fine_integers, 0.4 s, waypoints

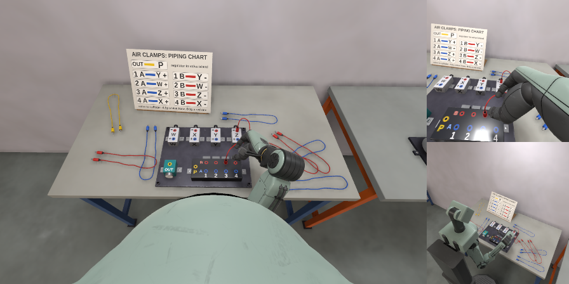R 478 -89 160, 14 47 -87, 96 -27 1, 16, tips 20 32 149, 20 81 151, 8 53 89, -13 49 79. Base. Head 0 56. Camera 101 0 782, 56 0 -83, 0 -100 0
47827,-8923,16015,-22065,-16836,-5927,1576,1963,3215,14898,2029,8118,15078,827,5285,8924,-1335,4864,7932,0,0,0,14,9773

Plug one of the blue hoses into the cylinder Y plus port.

47863,-8963,15922,-22180,-16894,-5835,8231,1994,-1275,14765,1938,12517,14856,823,5290,8919,-1337,4862,7943,-46,0,1,-23,9772
